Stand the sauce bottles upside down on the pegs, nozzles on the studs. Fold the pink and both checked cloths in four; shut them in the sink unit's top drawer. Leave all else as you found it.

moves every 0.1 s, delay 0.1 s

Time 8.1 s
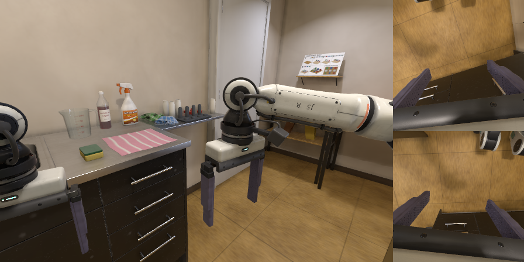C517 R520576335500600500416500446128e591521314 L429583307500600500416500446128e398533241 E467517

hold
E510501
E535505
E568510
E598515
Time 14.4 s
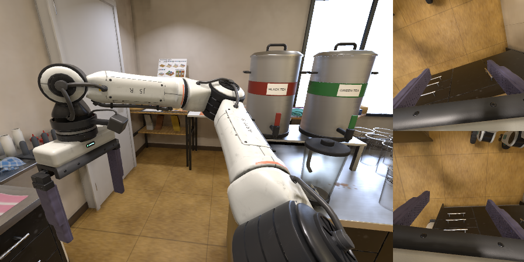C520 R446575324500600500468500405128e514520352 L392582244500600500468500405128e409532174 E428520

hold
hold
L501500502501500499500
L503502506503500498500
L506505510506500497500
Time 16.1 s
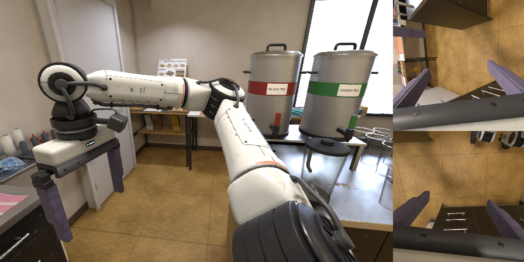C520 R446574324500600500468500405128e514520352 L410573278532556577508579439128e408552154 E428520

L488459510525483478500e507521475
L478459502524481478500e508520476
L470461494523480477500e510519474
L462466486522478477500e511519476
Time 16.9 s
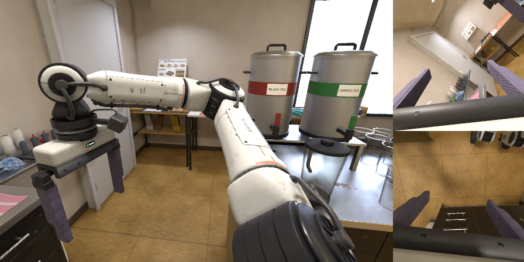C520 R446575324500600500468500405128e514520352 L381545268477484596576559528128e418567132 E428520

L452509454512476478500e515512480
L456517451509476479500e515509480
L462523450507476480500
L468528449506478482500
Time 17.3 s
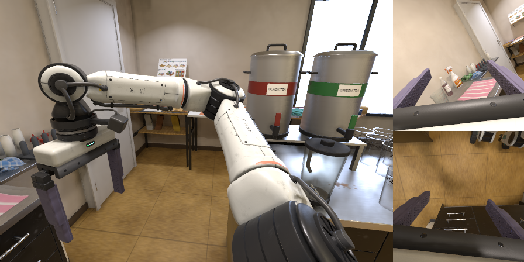C520 R446574324500600500468500405128e514520352 L363550249443484581575530559128e424570123 E428520

L474530450504479483500
L480531452503480484500e512502486
L487531456501482486500e511503488
L491529460500484488500e510502489
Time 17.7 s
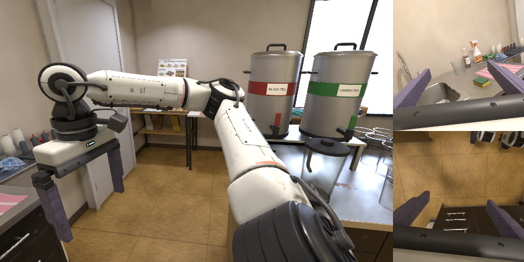C520 R446574324500600500468500405128e514520352 L352566225417499555555507583128e430571116 E428520

L494525464500487489500e508499492
L497521470500489491500
L499518475499491493500
L500514482499493495500
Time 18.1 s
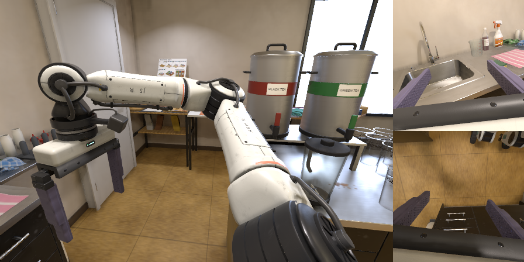C520 R446574324500600500468500405128e514520352 L351574212410511542542501591128e434571112 E428520

L500509488500495497500
L500504494500497498500
hold
hold
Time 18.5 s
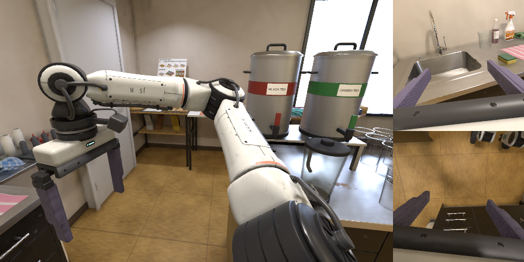C520 R446574324500600500468500405128e514520352 L351578207408515536536500593128e434571111 E428520

hold
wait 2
R498502497499500500500
R496505492496500501500
R493508485493501502500
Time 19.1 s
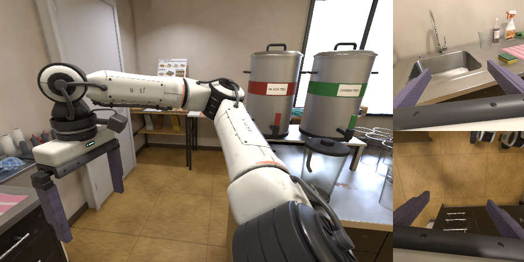C520 R445575323500600499468499405128e514520352 L351578208408515536536500593128e434571112 E428520

R491510479491502503500
R489512472488502504500
R487513466485503504500
R486513461482504504500
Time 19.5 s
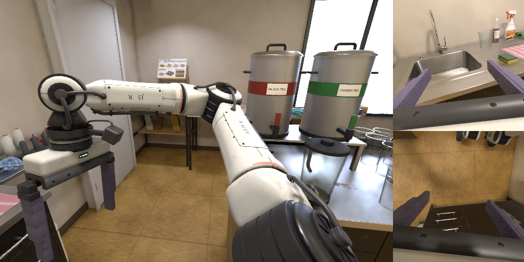C520 R441580312495598483466482408128e513524353 L351578208408515536536500593128e434571112 E428520

R485510456480506505500e498519505
R484507452477508504500e498521505
R482503450474510504500e499521504 L501501500
R480497451472513503500e501522504
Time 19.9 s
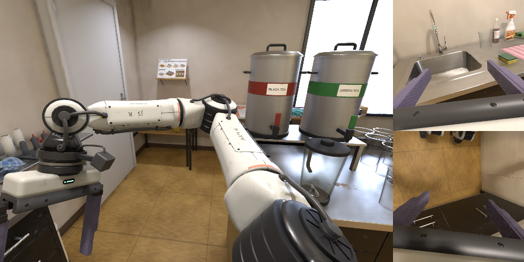C520 R433584289485585450458449425128e511532354 L351578208408515536536500593128e434571111 E428520

R479491453471516502500e503522504 L500500500
R475485458469518501500e503521503
R472480465469519501500e504523503
R469476474469521500500e504522502
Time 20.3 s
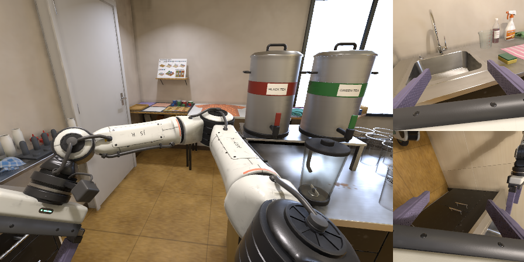C520 R424579273469560426446425461128e512541356 L351578208408515536536500593128e434571112 E428520

R466474484469523499500e504520502
R464473495470524498500e505521500
R464474505471525498500
R464477515472526497500
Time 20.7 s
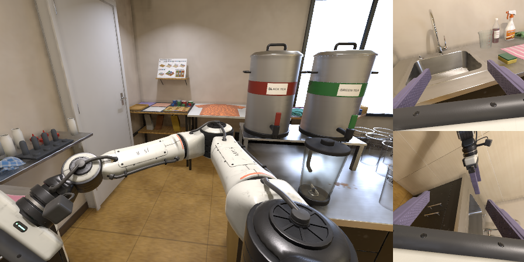C520 R409568267443526422440422517128e513550356 L351578208408515536536500593128e434571112 E428520

R465482524473526497500
R468487531474526496500
R473494537476526495500
R477499541478526495500
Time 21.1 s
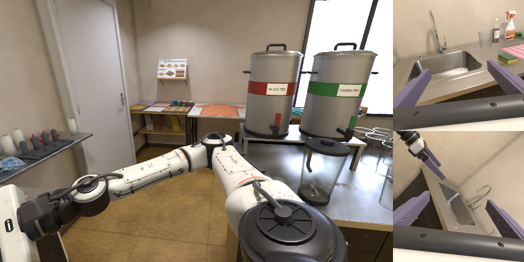C520 R394561278417503444453443567128e514557355 L351578208408515536536500593128e434571111 E428520

R482504543480525495500
R487509544482524495500e502514498
R492514543484523495500e501516497
R497517541485521494500e501513497
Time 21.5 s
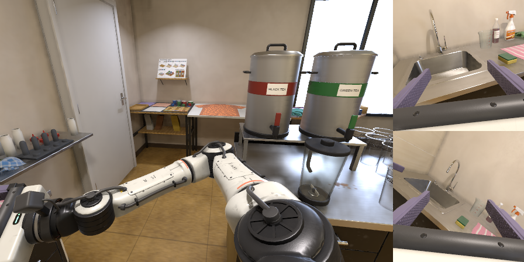C520 R387564298402498479480470593128e515563354 L351578208408515536536500593128e434571111 E428520

R501518539487520494500e502511498
R504519535489518495500e502510498
R507519530490516495500e502509498
R508517526491515495500e501508498
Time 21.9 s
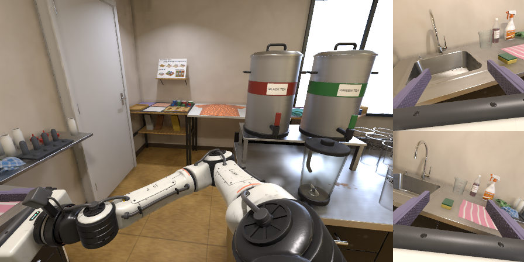C520 R388572314400505507507490599128e516567354 L351578208408515536536500593128e434571111 E428520

R508516522493513496500e500507498
R507513518495510496500e500506498
R506510513497507497500
R504507508498505498500
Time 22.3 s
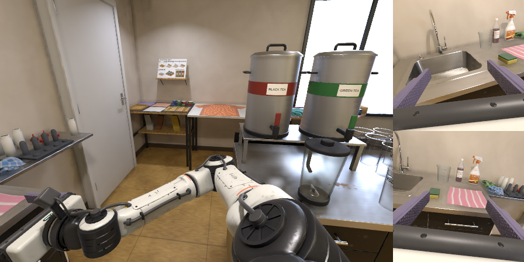C520 R392579323404513523524499597128e516570353 L351578208408515536536500593128e434571112 E428520

R502504504
hold
hold
hold
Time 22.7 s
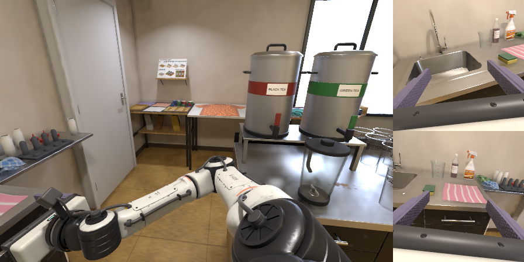C520 R392580325405515526527500596128e516570353 L351578208408515536536500593128e434571112 E428520

Re501507498
Re504518494
Re505524491
Re505527489
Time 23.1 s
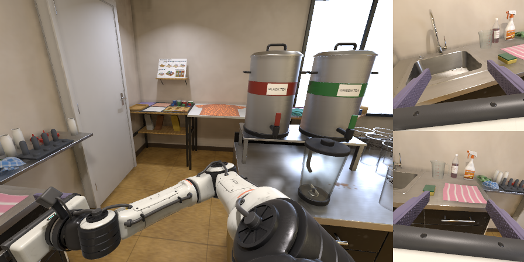C520 R392580325405515526526500596128e518577350 L351578208408515536536500593128e434571112 E428520

Re504529486
Re504530484
Re503531481
Re502532478
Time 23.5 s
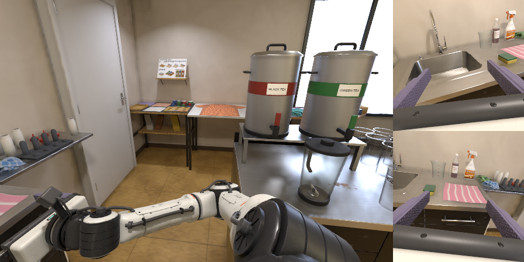C520 R392580324405515526526500596128e519589344 L351578208408515536536500593128e434571111 E428520

Re501532475
Re499532472
Re498532469
Re496531466
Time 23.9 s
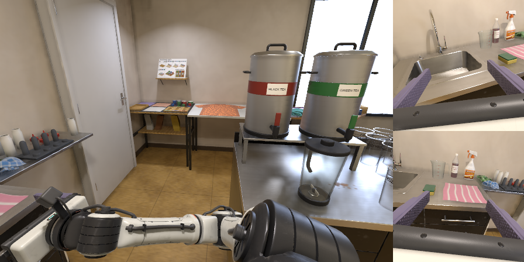C520 R392580325405515526526500596128e519603332 L351578208408515536536500593128e434571111 E428520

Re495529463
Re493526461
Re491523459
Re490521458
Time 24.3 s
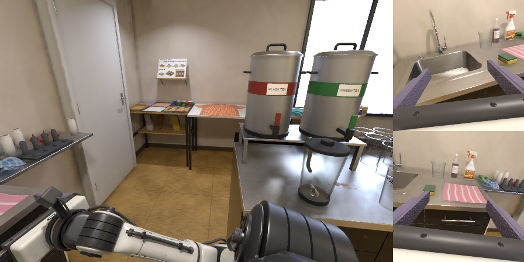C520 R392580325405515526526500596128e517615315 L351578208408515536536500593128e434571112 E428520

Re488517457
Re491511469
hold
hold
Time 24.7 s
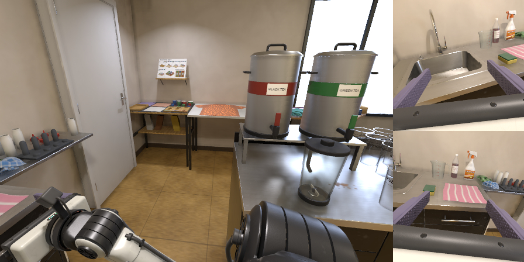C520 R392580325405515526526499596128e513620303 L351578208408515536536500593128e434571112 E428520

hold
hold
E502501
E515509
E541524
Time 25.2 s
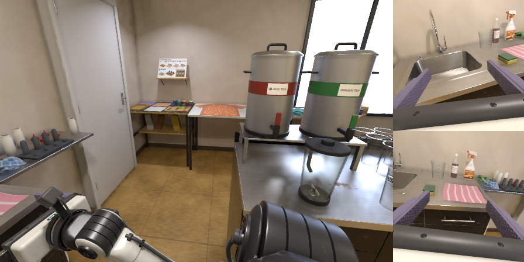C521 R394580326405515528528499596128e515619303 L351577210408515537538500593128e432570113 E429521

E574544
E605563
E629578
E644587
